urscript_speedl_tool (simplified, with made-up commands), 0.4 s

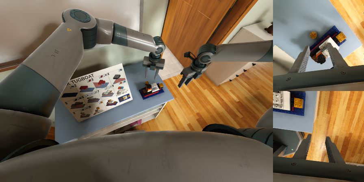R 323 570 370, 0 100 0, 93 0 37, 45. L 105 584 446, 0 100 0, 98 0 -22, 56. Base. Head -5 61. Camera 719, 0 87 49, 100 0 0

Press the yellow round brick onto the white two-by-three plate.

right: speedl(in_tool([0.000, 0.000, 0.000, 0.00, 0.00, 0.00]), a=5)
right: rq_move(166)
left: speedl(in_tool([0.042, -0.031, 0.107, 0.00, 0.01, -0.96]), a=5)
left: rq_move(144)
set_base([0.000, 0.000, 0.000])
set_head([0.00, 0.00])
